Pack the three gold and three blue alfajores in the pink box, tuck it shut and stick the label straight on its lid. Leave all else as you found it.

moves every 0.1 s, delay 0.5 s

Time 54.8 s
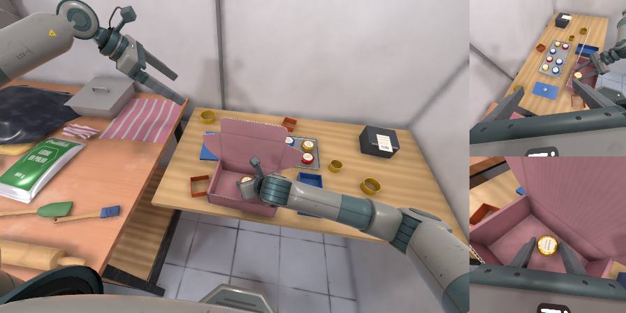C551 R509673353476578558592500538063e606623288 L454593386561576522534500406128e358558309 E510551

R501465499e503485514
R501452498e504478519
R505442497
R510442494
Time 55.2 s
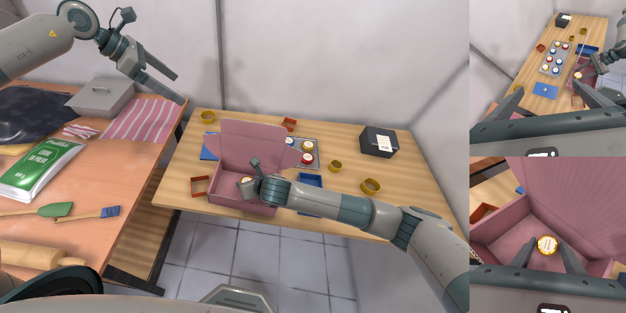C551 R509673353476578558592500538063e606623288 L454593386561576522534500406128e358558309 E510551

R523456486498499501500
R538473479496498501503
R552490473495497502500e555479472
R562499471495497502500
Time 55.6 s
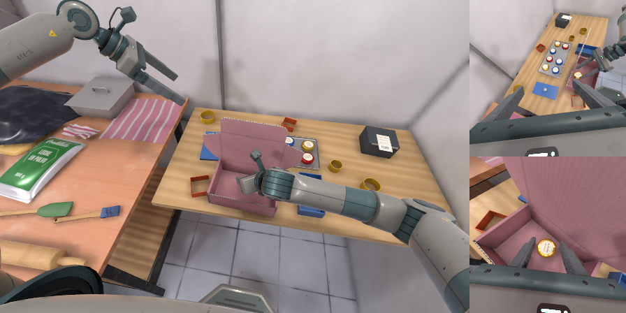C551 R509663353476578558592500538063e607619291 L454593386561576522534500406128e358558309 E510551

R567503473495496502500
R570504477495497502500
R571502484496497502500e561465445
R572501491497497502504e555461446
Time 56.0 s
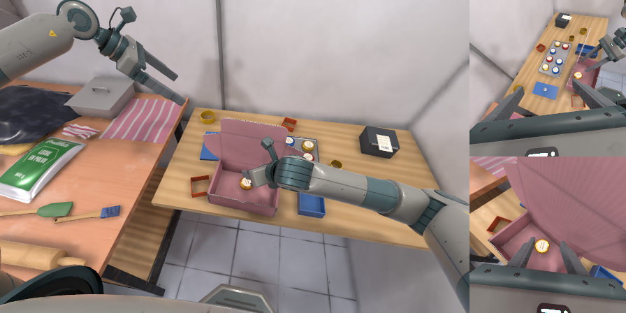C551 R519649348474579556592502540066e618610291 L454593386561576522534500406128e358558309 E510551

R572500503e547459452
R570500514499497501500e537463460
R563501529e524469477
R554502542501498501500e513477492
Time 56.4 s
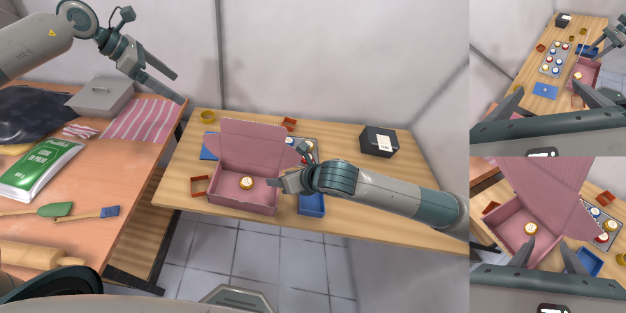C551 R537650342471581551590505542066e633605280 L454593386561576522534500406128e358558309 E510551

R540503556502498501500
R527505564502498500500
R511506569503498500500
R500507571504498499500
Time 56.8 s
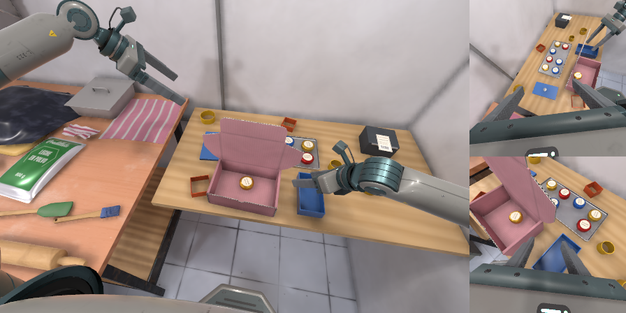C551 R562651345468582548589508545070e651590262 L454593387561576522534500406128e358558309 E510551

R490506571505499499500
R483504571505499498500e462510552
R478502571506499498500e459508553
R474501568506499498500
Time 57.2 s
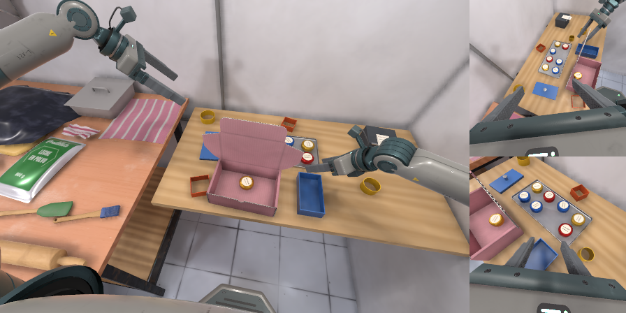C551 R572653364466581548587508548070e650587267 L454593387560577522534500406128e358558309 E510551

R475499560507500498500
R478498547506500498500
R486497530
hold
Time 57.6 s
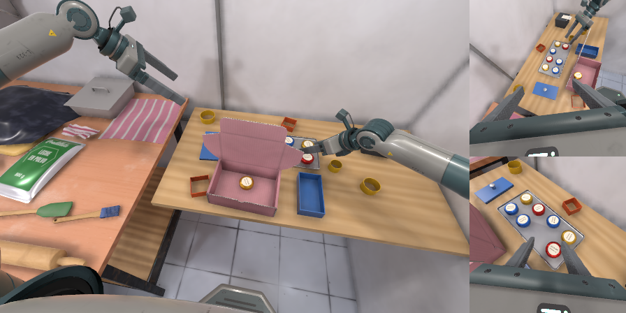C551 R569655384466579551587506549070e643590278 L454593386560577522534500406128e358558309 E510551

hold
hold
R500499499
hold
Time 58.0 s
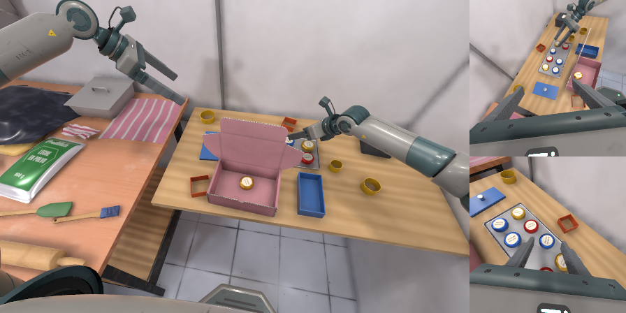C552 R561654403467576556586501551070e629592293 L454593386561576522534500406128e358558308 E510551

hold
R499509501
R498519502
R497530505
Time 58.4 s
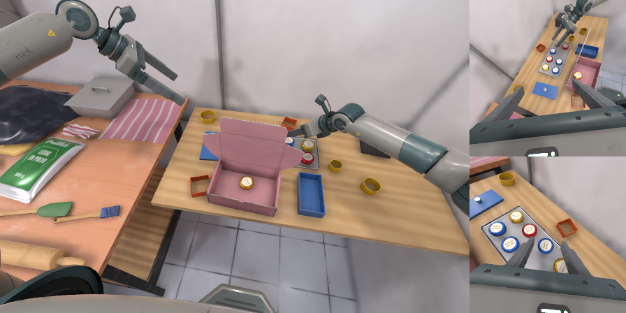C551 R560654405467576557586500550070e628592294 L454593386561576522534500406128e358558308 E510551

R496535507
R496535507
R496532506
R497523505
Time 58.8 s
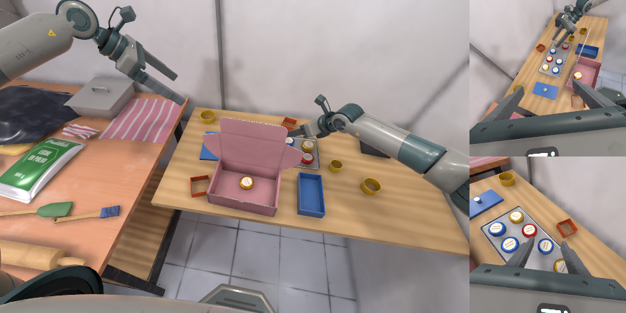C551 R560655405467576557586500550070e627593294 L454593386561576522534500406128e358558308 E510551

R498516503
R499510501
R499506500500500500483
R500503500
